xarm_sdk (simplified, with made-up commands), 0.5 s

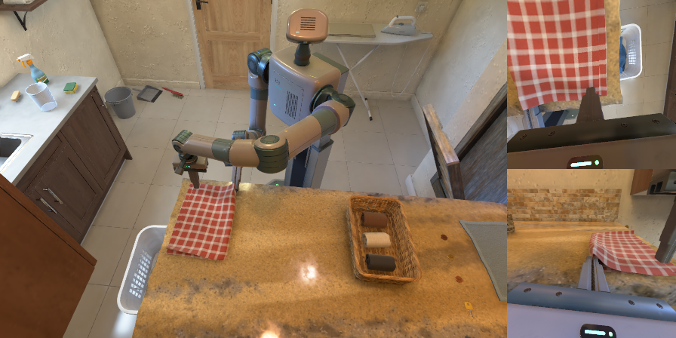R 517 118 21, 67 71 -21, 70 -70 -14, 3. L 642 10 36, 0 0 -100, 72 -70 0, 0. Camera 903 728 1013, -40 -50 -77, -77 63 -1
right.set_servo_cartesian([516.5, 118.2, 20.9, -146.6, -75.6, 12.6])
right.set_gripper_position(22)
left.set_servo_cartesian([641.6, 9.6, 36.0, -179.8, 0.1, 45.8])
left.set_gripper_position(0)

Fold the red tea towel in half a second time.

right.set_servo_cartesian([516.6, 118.3, 20.9, -146.7, -75.6, 12.6])
right.set_gripper_position(41)
left.set_servo_cartesian([639.8, 10.3, 15.4, -179.8, 0.2, 45.8])
